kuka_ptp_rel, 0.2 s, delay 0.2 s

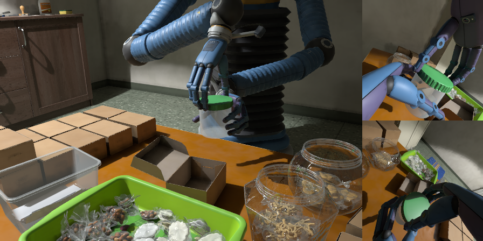R joints 54 41 -34 99 23 -102 74, 813 -392 199, -5 8 -100, 65 -76 -9, 86, tips 21 2 147, 23 105 142, 5 103 142, -11 97 137. L joints 63 -8 -83 65 142 62 -12, 827 -404 138, 65 -72 -26, -76 -63 -15, 86, tips 18 14 143, 24 -87 145, 2 -86 142, -19 -85 139. Torso joints 168. Camera 1600 -625 434, -93 16 -34, 18 98 -3

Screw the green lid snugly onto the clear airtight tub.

R: PTP_REL {A1 -0.07, A2 -0.11, A3 0.19, A4 0.01, A5 -0.12, A6 -0.10, A7 0.52}
R: GRIP(71.3)
L: PTP_REL {A1 -0.12, A2 -0.12, A3 0.23, A4 -0.07, A5 -0.03, A6 0.27, A7 0.04}
L: GRIP(70.6)
